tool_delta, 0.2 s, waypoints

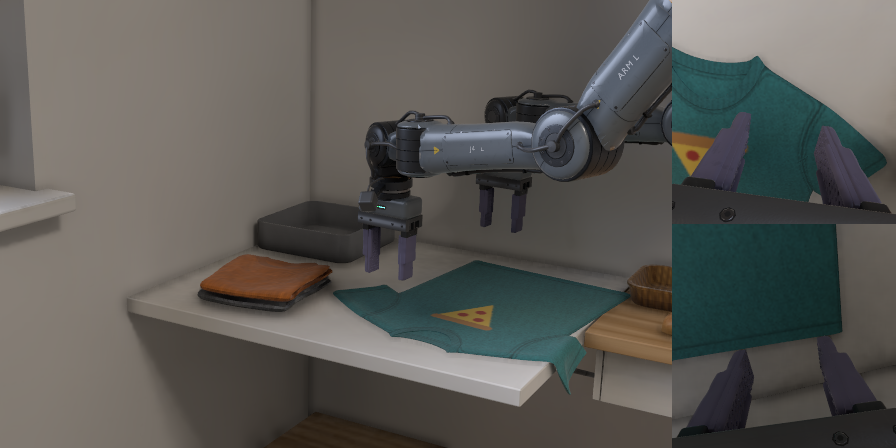R 326 504 1920, 0 100 0, -79 0 61, 56. L 94 503 1618, 0 100 0, -79 0 61, 56. Base. Camera 603, 0 26 97, 100 -1 0

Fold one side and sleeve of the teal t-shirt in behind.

R500500517 L501500517 B500501500
